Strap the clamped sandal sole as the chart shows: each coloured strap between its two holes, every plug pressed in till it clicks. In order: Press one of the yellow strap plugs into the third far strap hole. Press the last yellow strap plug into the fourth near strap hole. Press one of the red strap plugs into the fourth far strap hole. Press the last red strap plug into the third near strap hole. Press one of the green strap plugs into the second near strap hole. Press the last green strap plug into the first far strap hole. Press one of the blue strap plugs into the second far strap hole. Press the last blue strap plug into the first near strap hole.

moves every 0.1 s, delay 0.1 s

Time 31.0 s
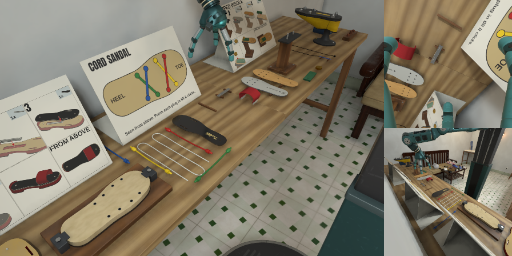C538 R517611508500600500426500567148t500416653i573542653m427542653e527533461

hold
R500497500
R500491500e500491500
R500482500e500483500
R500477499e500474501
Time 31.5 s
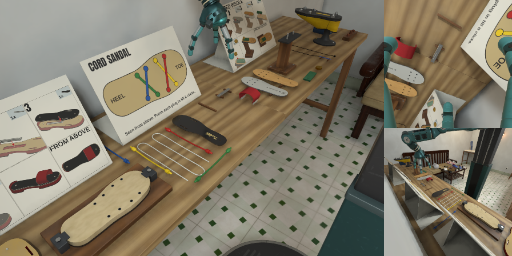C538 R516607508500600500426500567148t500416653i573542653m427542653e527528462

R500476499e499472501
R500477499e500475501
R500478500e500478500
R500480500e500481500
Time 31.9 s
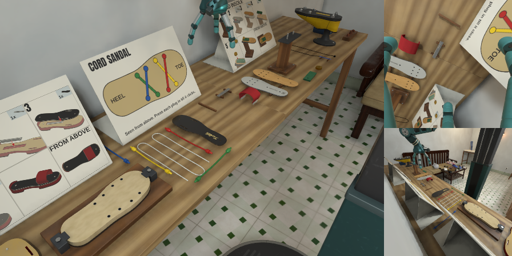C538 R516596508500600500426500567148t500416653i573542653m427542653e527517462

R500484500e501488499
R500491500e501496499
hold
hold
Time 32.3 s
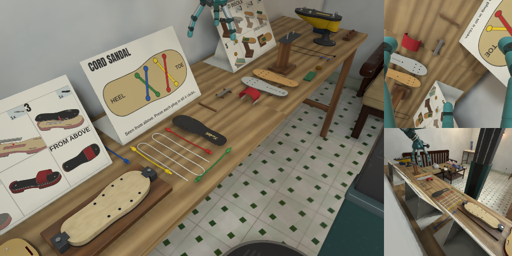C538 R517592508500600500426500567148t500416653i573542653m427542653e527514461

hold
hold
R494505508505499503500t500501500i499500500m501500500
R489510516509498505500t500507500i494497500m506497500
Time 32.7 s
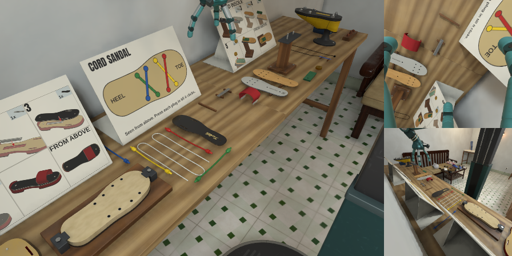C538 R516593509498600503425497567148t500416653i573542653m427542653e527513461

R487512519511497506500t500512500i490494500m510494500
R488513518511497506500t500511500i490494500m510494500
R492507511t500508500i491495500m509495500
R497502504502500501500t500506500i491495500m509495500
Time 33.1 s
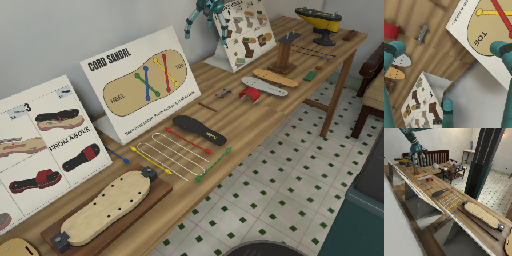C538 R511598517490598516424482563125t500429653i561535653m439535653e526515461

Rt500505500i491495500m509495500
Rt500505500i491495500m509495500
R499502499500500501500t500507500i491495500m509495500
R492513497501501503500t500508500i490494500m510494500
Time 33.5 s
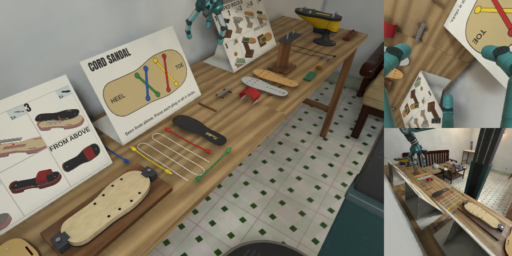C538 R510598517490598517424482563104t500436653i550529653m450529653e526515461

R491514497501502503500t500508500i490494500m510494500
Rt500508500i490494500m510494500
Rt500508500i490494500m510494500
R500500499t500508500i489494500m511494500
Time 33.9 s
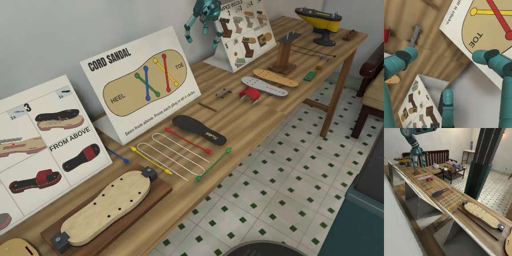C538 R508602516488598518426479564078t500446653i539522653m461522653e526518460

Rt500509500i489494500m511494500
Rt500512500i489494500m511494500
Rt500512500i489493500m511493500
Rt500513500i489493500m511493500
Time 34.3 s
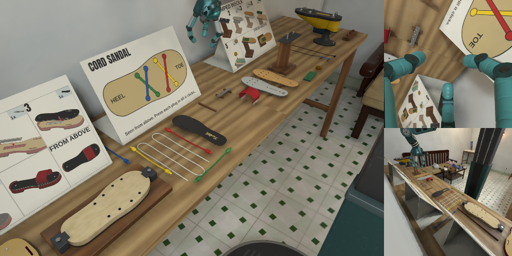C538 R508602516487598518426479564054t500458653i527516653m473516653e526517460

Rt500513499i490494499m510494499
Rt500513499i494497499m506497499
Rt500513500i496498500m504498500
Rt500502500i496498499m504498499
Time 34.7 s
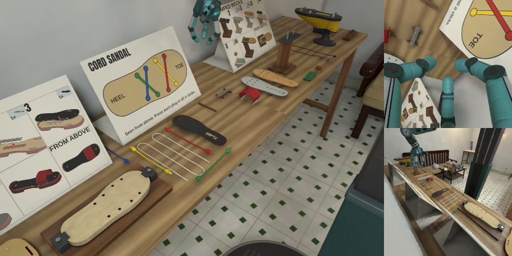C538 R508602516487598518426479564026t500476652i517510652m483510652e526517460

Rt500510495i483490491m517490491
Rt500504500i500500499m500500499
R499502500501500501500t500508497i493496496m507496496
R496505500501501502500t500495502i508505504m492505504
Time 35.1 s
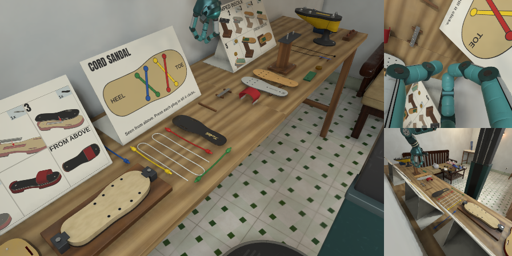C538 R508602516487597518426478564010t500483651i510506649m490506649e526516460

R493509499501502502500t500498501i505503503m495503503
R491515497501502503500t500507498i494496497m506496497
R488519496501503505500t500518492i481489487m520489487
R485522495502505506500t500498501i504502501m496502501e499528492
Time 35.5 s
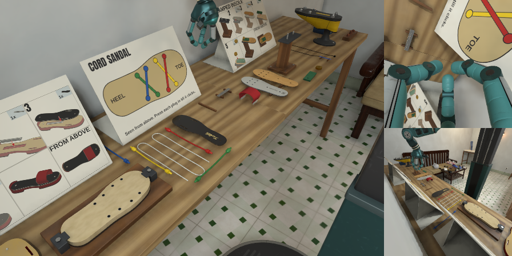C538 R504608515483596520429474566000t500489648i506504648m494504648e526524458

R483525493502505507500t500493504e500532488
R482527490502506508500i509505505e501536486
R481528487502506508500e502538482
R481530484502507509500
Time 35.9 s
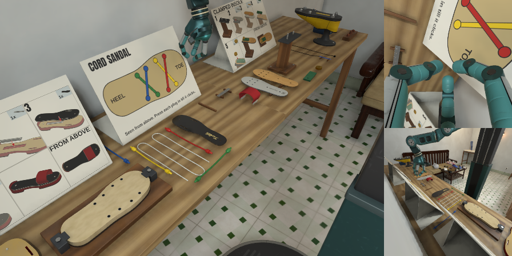C538 R497618511476594524438466570018t500482652i515509652m485509652e526534454

R481530480502507510500
R481529476501508511500m500500501
R483527471500508512500
R485524467500508512500
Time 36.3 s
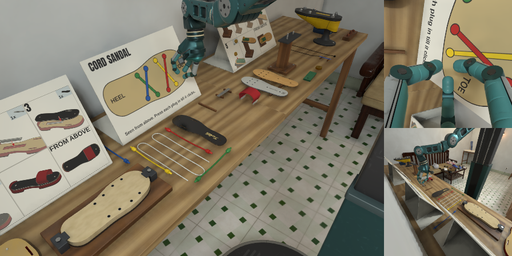C538 R487632500463588530454455577020t500482652i515509652m484509653e529557440

R487521463499507512500
R489518459499507512500
R492514457498507512500
R495509455497507512500
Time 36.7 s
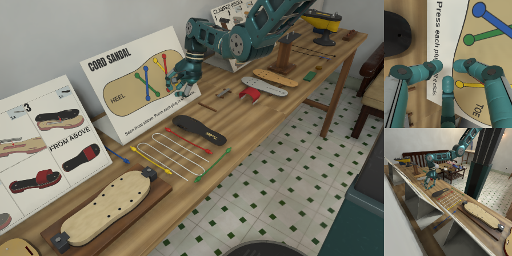C538 R482640483452581533472450582019t500482652i515509652m484509653e537573422

R497504454497507512500
R498501453496506511500
R500497455496505510500
R502493456496505510500
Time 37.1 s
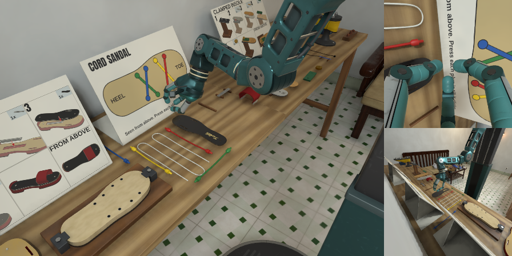C538 R481640462443575534488452587019t500482652i515509652m484509653e546582403

R504491458496504510500
R505490460495503509500
R505488464495502508500
R504488468496502506500
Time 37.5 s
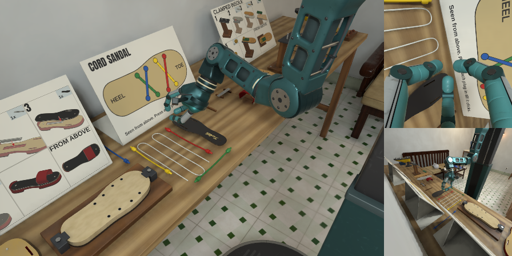C538 R483635445435569532499457590019t500482652i515509652m484509653e556585387

R504489473497502505500
R504490478497501505500
R503492483497501504500
R502494489
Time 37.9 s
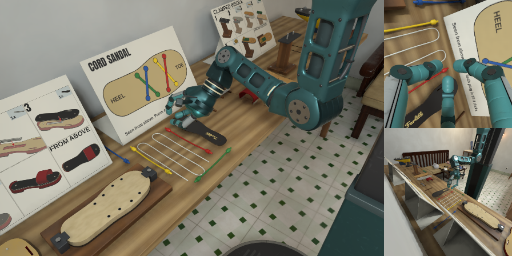C538 R484631434432566531504462592019t500482652i515509652m484509653e562585379

R501497494499500501500
hold
R500500500
hold
hold
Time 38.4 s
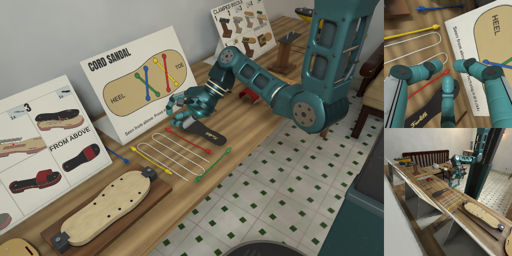C538 R485630433431566530505463593019t500482652i515509652m484509653e563585377

B501500502
B510500513
B523501530
R497501501500500500500 B535501546
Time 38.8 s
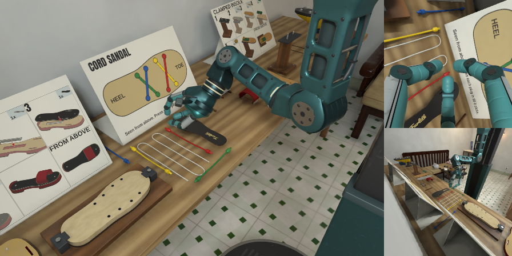C538 R480629431429565527501462593019t500482652i515509652m484509653e559585380

R495503503 B539502551
B536502548
B526501534
B512500514
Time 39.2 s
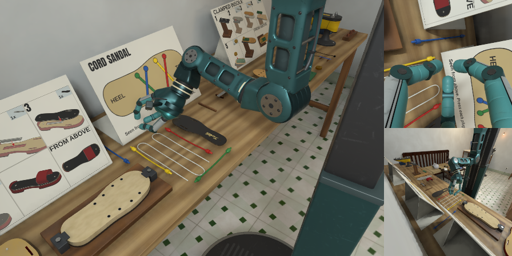C538 R457631428427566517488463592019t500482652i515509652m484509653e546585387

hold
hold
R503499500
hold
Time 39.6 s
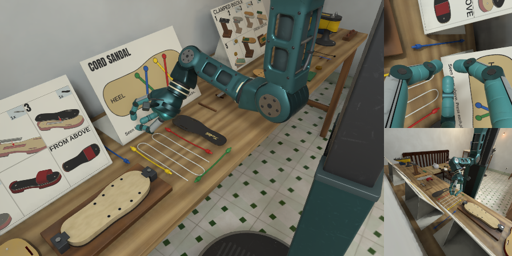C538 R460629427426565517488462592019t500482652i515509652m484509653e545585387

hold
hold
hold
hold
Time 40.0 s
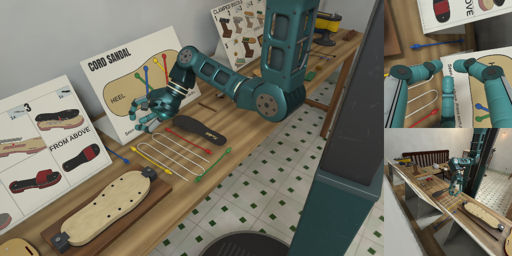C538 R458630428427566517488462592019t500482652i515509652m484509653e545585387

hold
R501509501
R502519503
R504529504
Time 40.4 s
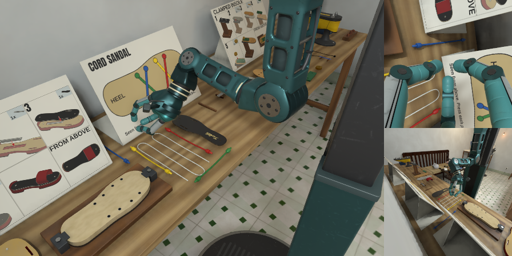C538 R459633428426566517488462592019t500482652i515509652m484509653e545585387

R506535504
R505536504500501500500
R502531504
R498524503
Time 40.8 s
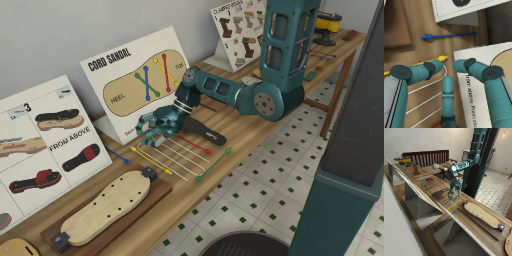C538 R461649430426565517488462592019t500482652i515509652m484509653e543585389

R496517502
R497508501
hold
hold
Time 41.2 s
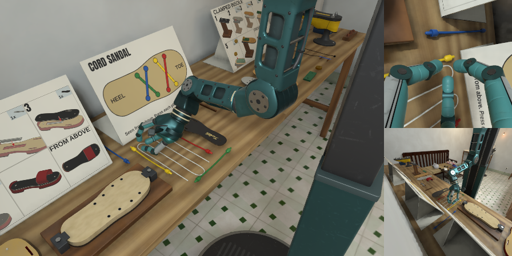C538 R460654430426565518488462592019t500482652i515509652m484509653e542585391

hold
hold
R494505501
R488510503500499500500
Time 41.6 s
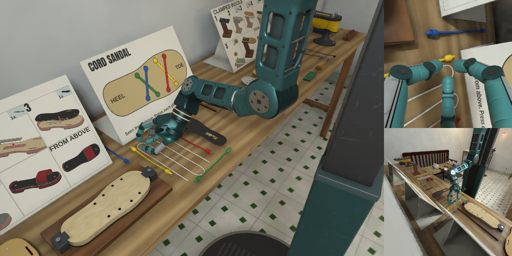C538 R460654430427566518488462592019t500482652i515509652m484509653e542585391

R486511504
R487511503500499499500
R489510502
R492508502t500503500i498499500m503498500
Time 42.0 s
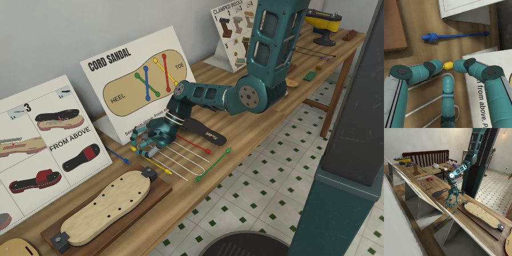C538 R453659432427566517487462592019t500482652i515509652m484509653e536585397

R496506501t500505500i496497500m505497500
R499505501
R500505500t500505500i495497500m505497500
R500505500t500505500i495497500m505497500
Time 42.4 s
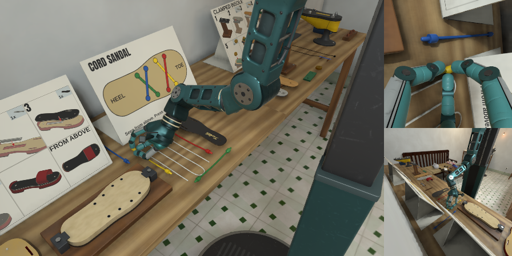C538 R452662432427566517487462592009t500487652i511507653m489506653e534585399

Rt500505500i495497500m505497500
R500503499t500505500i495497500m505497500
R500503499t500505500i495497500m505497500
Rt500501499i499499499m506496499
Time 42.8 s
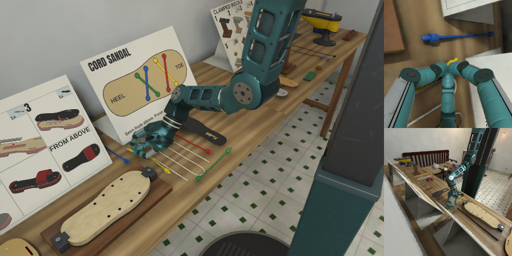C538 R452662432426566517487462592001t500491654i508504654m493504654e533585399

Rt500504498i495497497m505497497
Rt500509496i489494494m511494494
hold
R500502500m510494494
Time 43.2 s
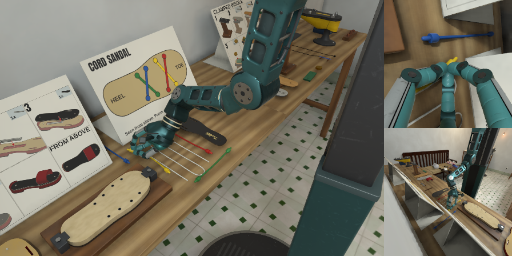C538 R452662432426566517487462592000t500491654i507504654m494504654e533585399

R500499500
R500495500
R500488500
R500483499t500509495i490494494m512493493
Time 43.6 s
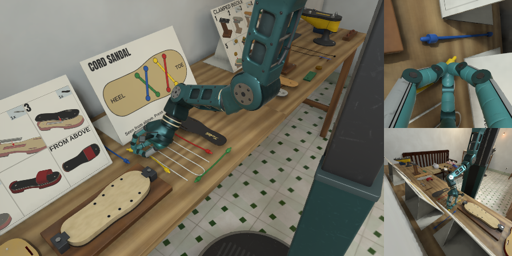C538 R452660432427566517487462592000t500492654i506504653m493504654e534585398

R501488499t500508496i491495495m510494494
R500496500
hold
hold
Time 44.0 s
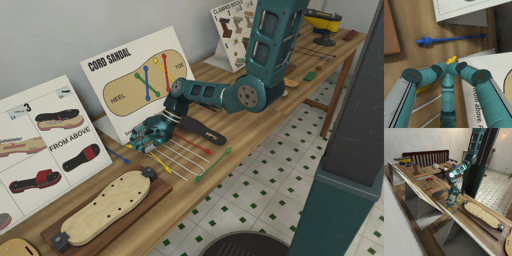C538 R452656432427566517487462592000t500492653i506504653m493504654e536585397

hold
hold
hold
R500490500499500498500
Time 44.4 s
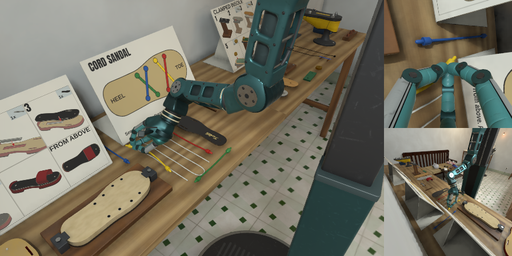C538 R452656432427566517487462592000t500492653i506504653m493504654e536585397

R499478500499500495500
R498467500498500490500
R498460500496501485500
R498459501495506483500t500509496i489494494m512493493
